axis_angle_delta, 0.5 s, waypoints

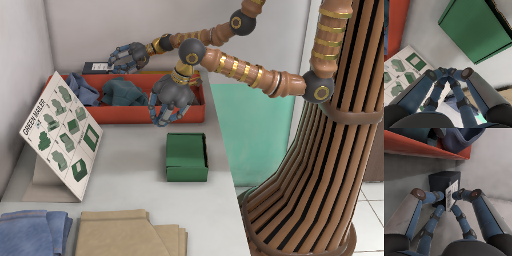R 804 -498 80, 92 -1 -40, 28 -71 65, 35, tips 0 -27 179, 27 0 179, 0 27 179, -27 0 179. L 596 210 195, 34 -15 -93, -94 5 -35, 2, tips 0 10 180, 8 -1 179, 0 -11 180, -7 -1 179. Base. Camera 615 1498 976, -8 -84 -53, -100 8 2

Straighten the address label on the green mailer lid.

right position: 0.4 0.1 0.0; rotation: -0.05 0.97 -0.24 0.2; gripper: 3.2; thumb: 0.0 0.3 0.0; index: -0.3 0.0 0.0; middle: 0.0 -0.3 0.0; ring: 0.3 0.0 0.0
left position: 0.0 0.0 0.0; rotation: -0.84 -0.51 -0.19 0.3; gripper: 0.0; thumb: 0.0 -3.1 -2.2; index: -4.2 0.1 -3.5; middle: 0.0 4.4 -3.5; ring: 4.2 0.1 -3.5
base: 0.0 0.0 0.0
